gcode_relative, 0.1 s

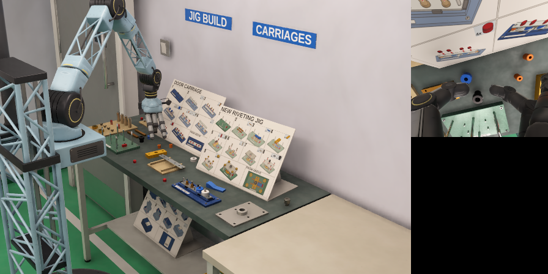R 652 284 54, -1 0 -100, -35 -94 0, 38, tips 0 -32 158, 30 124 157, 0 30 160, -30 124 157. Base. Camera -752 -1840 1011, 59 72 -36, 77 -64 0

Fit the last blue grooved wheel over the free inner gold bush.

G91 G1 X3.3 Y9.5 Z-5.3 A-0.4 B0.0 C0.9 S38.4
